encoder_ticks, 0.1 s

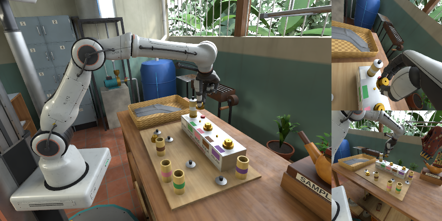R joints -13 28 73 15 76 -88, 667 282 215, -7 2 -100, 34 94 0, 25, tips 21 43 176, 34 87 178, 9 92 178, -14 61 80, -31 60 72. Torso joints 434. Base. Camera 518 -566 568, -3 91 -42, 100 0 -7
1895,2371,2876,2218,2910,1044,25,21,43,176,34,87,178,9,92,178,-14,61,80,-31,60,72,434,0,0,2048

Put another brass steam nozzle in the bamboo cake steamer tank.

1895,2384,2925,2258,2848,1021,10,23,58,173,32,80,175,9,84,175,-14,61,79,-30,59,73,434,0,0,2048
